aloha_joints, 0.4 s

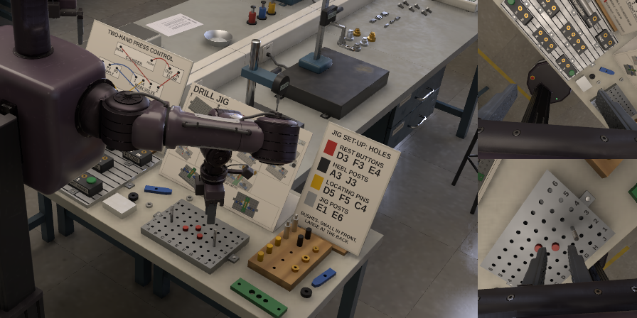R joints 86 61 -114 116 -65 -14 12, 372 -257 106, 0 1 -100, -76 -64 0, 28. L joints 166 49 -136 124 -83 45 -172, 367 250 454, 0 0 -100, 64 -77 0, 110. Torso joints 876. Base. Camera -858 -992 1274, 73 39 -57, 52 -85 8
[2.896, 0.852, -2.376, 2.162, -1.451, 0.792, -3.002, 1.00, 1.494, 1.073, -1.982, 2.024, -1.142, -0.236, 0.207, 0.26, 0.876, 0.000, 0.000, 0.000]

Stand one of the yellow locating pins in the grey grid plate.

[2.894, 0.851, -2.376, 2.160, -1.450, 0.792, -3.003, 1.00, 1.498, 1.285, -1.984, 1.908, -1.114, -0.172, -0.114, 0.26, 0.876, 0.000, 0.000, 0.000]
